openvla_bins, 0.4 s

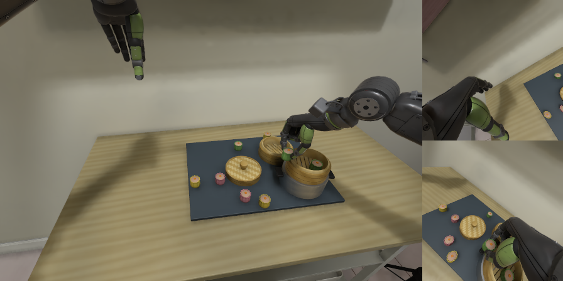R 211 28 550, -17 83 54, -36 -56 75, 11, tips 16 29 124, 15 66 125, 6 44 63, -10 41 56, -22 42 51. L -150 -159 426, 0 80 60, 26 58 -77, 96, tips 15 12 123, 21 -106 124, 4 -106 125, -13 -107 122, -28 -104 102. Base. Camera 520, 0 -80 -61

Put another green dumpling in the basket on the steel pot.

166 125 135 129 115 118 0 128 128 128 127 128 128 128 128 128 128 129 128 128 128 128 128 128 128 128 128 128 255 128 128 128 128 128 128 128 128 128 128 128 128 128 128 128 128 128 128
